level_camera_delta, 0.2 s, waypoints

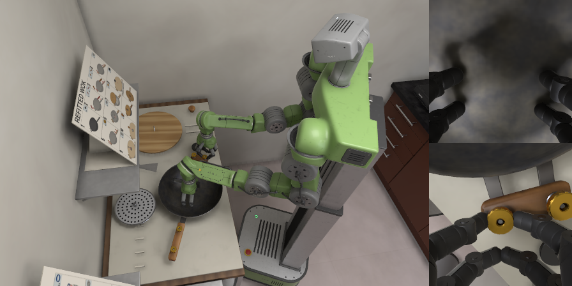R -12 1225 917, 0 100 0, -91 0 41, 18, tips 18 -17 146, 18 17 147, -18 6 143, -18 -5 143. L -85 1297 714, 0 100 0, 17 0 99, 70, tips 18 43 147, 18 -43 147, -18 -43 147, -18 43 147. Base. Camera 1327, 2 78 63, 100 -2 0

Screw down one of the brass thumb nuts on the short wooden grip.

R506500495499554499485t500514494i500479491m500491496r500509496 L503513499500500500498t500500500i500502501m500496500r500505502 B500500500
